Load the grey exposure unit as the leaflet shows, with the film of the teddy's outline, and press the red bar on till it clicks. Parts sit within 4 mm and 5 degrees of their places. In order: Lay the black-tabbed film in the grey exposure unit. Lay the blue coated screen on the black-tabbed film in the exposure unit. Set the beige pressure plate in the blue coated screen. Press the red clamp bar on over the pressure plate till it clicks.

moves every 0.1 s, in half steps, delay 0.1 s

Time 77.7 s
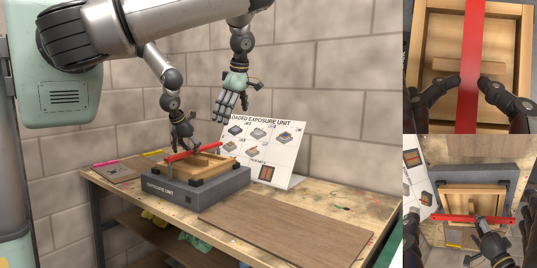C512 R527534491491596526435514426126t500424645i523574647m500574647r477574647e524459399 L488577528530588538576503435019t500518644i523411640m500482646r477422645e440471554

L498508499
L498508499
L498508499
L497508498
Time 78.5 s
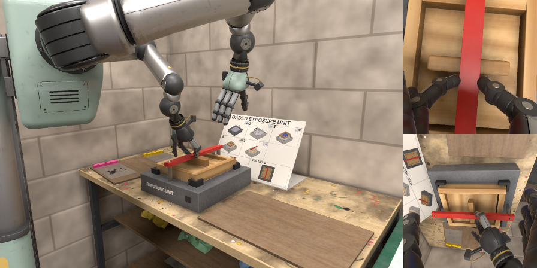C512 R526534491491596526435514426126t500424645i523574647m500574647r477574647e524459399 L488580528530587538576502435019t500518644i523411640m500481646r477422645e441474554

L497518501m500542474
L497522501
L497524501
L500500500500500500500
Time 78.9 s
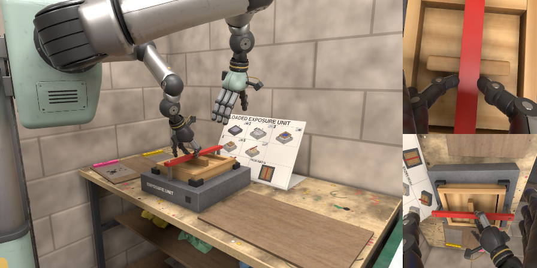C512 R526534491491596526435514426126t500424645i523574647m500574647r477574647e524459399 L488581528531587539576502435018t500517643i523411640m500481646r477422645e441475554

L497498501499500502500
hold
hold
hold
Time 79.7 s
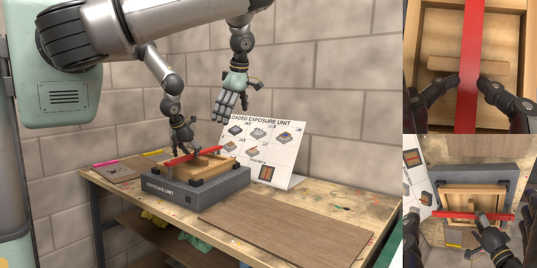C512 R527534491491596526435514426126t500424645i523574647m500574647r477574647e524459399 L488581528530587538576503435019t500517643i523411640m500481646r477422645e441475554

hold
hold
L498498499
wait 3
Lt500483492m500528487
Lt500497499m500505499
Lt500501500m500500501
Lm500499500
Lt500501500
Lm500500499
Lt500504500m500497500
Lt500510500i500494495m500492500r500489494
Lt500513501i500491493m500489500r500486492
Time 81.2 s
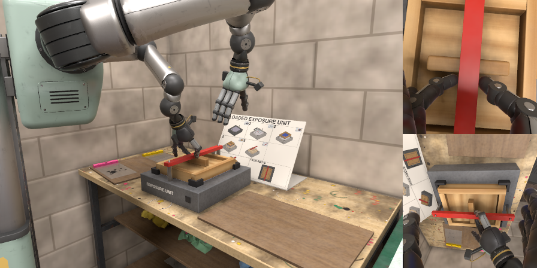C512 R527534491491596526435514426126t500424645i523574647m500574647r477574647e524459399 L488581528530587538576503435026t500521644i523411640m500477646r477422645e441475554

Lt500510501i500493495m500493500r500486492
Li500493495r500488492
Li500490492r500490493
L497496498i500493494r500491494
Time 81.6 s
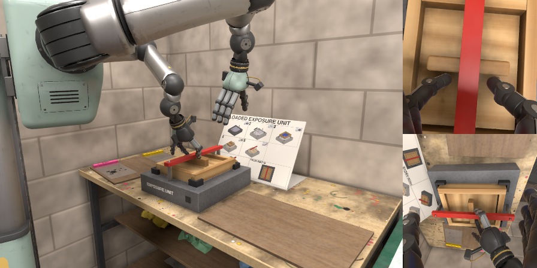C512 R527534491491596526435514426126t500424645i523574647m500574647r477574647e524459399 L488581528530587538576503435045t500532645i523405635m500469646r477406636e441475554

L496492500r500494495
L497480501i500497497r500497497
L497460501r500498498e493460500
L493446507e485438502
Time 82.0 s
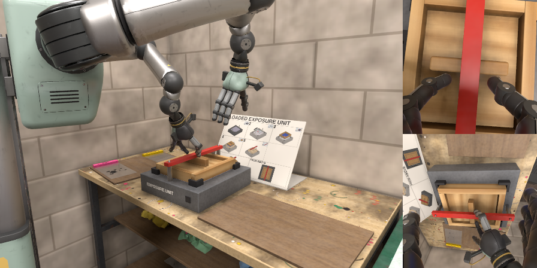C512 R527534491491596526435514426126t500424645i523574647m500574647r477574647e524459399 L488578528530587538576502435046t500532645i523399630m500469646r477401632e441473554

L479442525499502502500r500496496e462446519
L466446545497502501500t500503500m500497500r500496496e430458543
L457452563498502499500t500507500m500494500
L450458575498504499500t500510500m500491500
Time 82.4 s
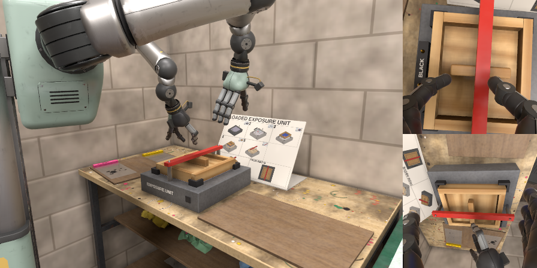C512 R527534491491596526435514426126t500424645i523574647m500574647r477574647e524459399 L483566535530588537575502434048t500533645i523397629m500468646r477400632e432462558

L447458575t500512500m500489500
L449460572498502499500t500510500m500490500
L455462564498504499500
L462468552m500497500e406502521
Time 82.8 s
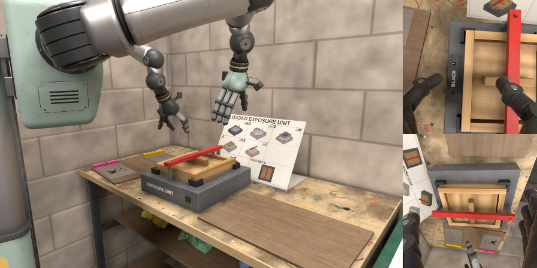C512 R526534492491596526435514426126t500424645i523574647m500574647r477574647e524459399 L473558552532588535573500432070t500544645i523397629m500456646r477400632e407459570

L475478536
L485488519
L493492507
L496494502500500500500
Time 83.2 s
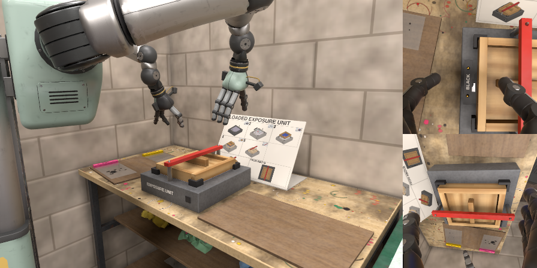C512 R526534491491596526435514426126t500424645i523574647m500574647r477574647e524459399 L468554559532588534573500431074t500547645i523397629m500455646r477400632e391460573

L498496499
hold
hold
hold
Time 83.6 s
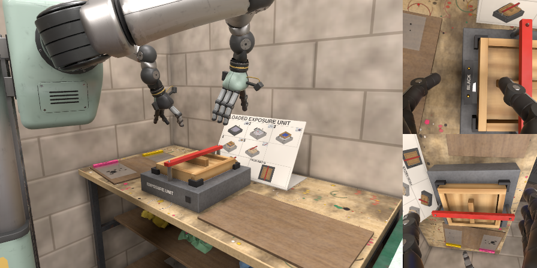C512 R526534491491596526435514426126t500424645i523574647m500574647r477574647e524459399 L468553559532588534573500431074t500547645i523397629m500455646r477400632e390460573

hold
hold
hold
hold
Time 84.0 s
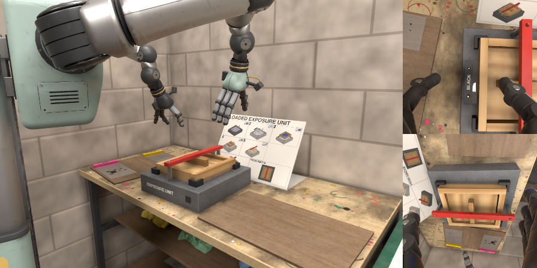C512 R526534491491596526435514426126t500424645i523574647m500574647r477574647e524459399 L468553559532588534573500431074t500547645i523397629m500455646r477400632e390460573

hold
hold
hold
hold
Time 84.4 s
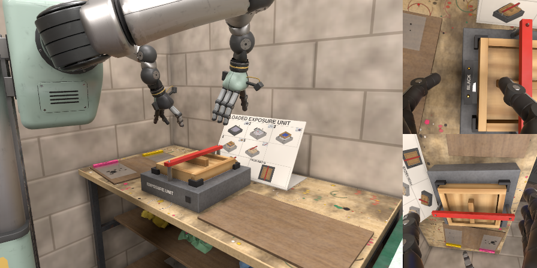C512 R526534491491596526435514426126t500424645i523574647m500574647r477574647e524459399 L468553559532588534573500431074t500547645i523397629m500455646r477400632e390460573

done
